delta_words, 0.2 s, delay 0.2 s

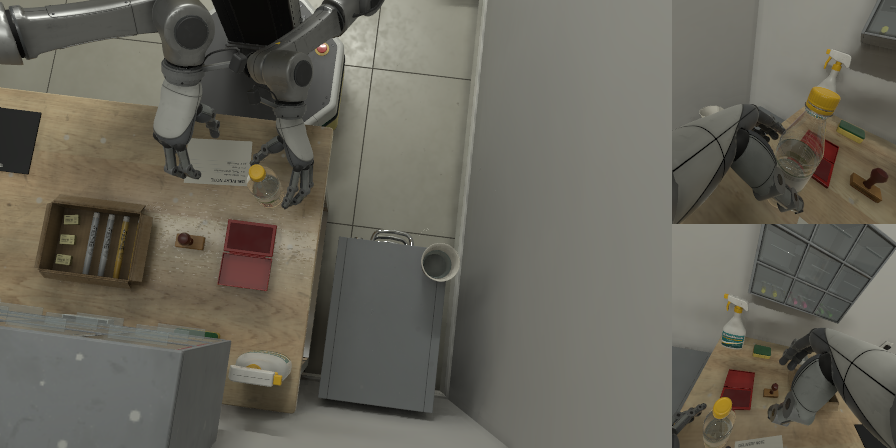R -243 998 282, 14 97 -21, -48 -11 -87, 64, tips 12 11 134, 26 91 136, 7 91 135, -11 43 71. L -152 1213 277, -55 66 -51, -67 1 74, 96, tips 10 5 134, 25 -107 136, 7 -107 135, -12 -110 132. Camera 1495, -1 99 15, 100 1 0

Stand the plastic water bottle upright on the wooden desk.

R right 0 open 1t500500500i500501500m500499500r500500500 L right 51 up 19 away 17 tipaway 1t500500500i500500500m500500500r501501500
